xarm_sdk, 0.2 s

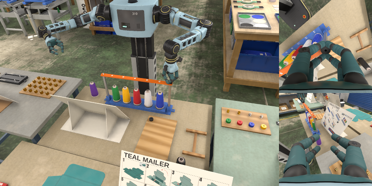R 364 -477 342, 43 81 -40, 88 -47 0, 28, tips 18 -22 131, 19 22 131, -19 22 131, -19 -22 131. L 442 341 258, 0 0 -100, 56 83 0, 0, tips 19 5 131, 19 -7 131, -19 -3 129, -19 4 130. Base. Camera 1393 500 968, -72 -27 -64, -30 95 -7
right.set_servo_cartesian([364.5, -477.1, 342.1, 179.7, -66.2, 62.4])
right.set_gripper_position(212)
right.move_thumb(18.3, -21.9, 131.4)
right.move_index(18.6, 22.2, 131.0)
right.move_middle(-18.6, 21.9, 130.9)
right.move_ring(-18.6, -22.3, 130.9)
left.set_servo_cartesian([441.8, 341.1, 257.6, -179.9, 0.1, 145.7])
left.set_gripper_position(0)
left.move_thumb(19.0, 5.0, 130.6)
left.move_index(18.6, -6.6, 131.2)
left.move_middle(-18.6, -3.2, 129.4)
left.move_ring(-18.6, 4.1, 129.9)
base.move(0.0, 0.0, 0.0)

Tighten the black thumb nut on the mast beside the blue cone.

right.set_servo_cartesian([364.3, -477.2, 342.2, 179.6, -66.2, 62.4])
right.set_gripper_position(210)
right.move_index(18.6, 22.3, 131.0)
right.move_middle(-18.6, 22.5, 130.9)
right.move_ring(-18.6, -22.6, 130.9)
left.set_servo_cartesian([442.1, 341.3, 258.4, -180.0, 0.1, 111.0])
left.move_thumb(18.1, -2.7, 126.8)
left.move_index(18.6, 7.5, 124.4)
left.move_middle(-18.6, 5.9, 124.4)
left.move_ring(-18.6, -5.7, 124.8)
base.move(0.1, -0.1, 0.0)
